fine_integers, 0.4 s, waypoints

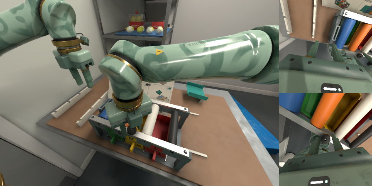R 341 102 177, 0 -1 -100, 69 -72 0, 40. L 420 327 260, -1 0 -100, -4 -100 0, 44. Base. Head 18 39. Camera 193 27 459, 74 24 -63, 31 -95 0
34109,10175,17727,29095,11711,-10,4007,42022,32654,25992,31380,-677,-91,4400,0,0,0,3150,6795

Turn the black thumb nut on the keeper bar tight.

34064,10194,17687,30032,9049,-33,2807,42031,32553,26017,31472,-757,-182,4400,26,7,0,3151,6793
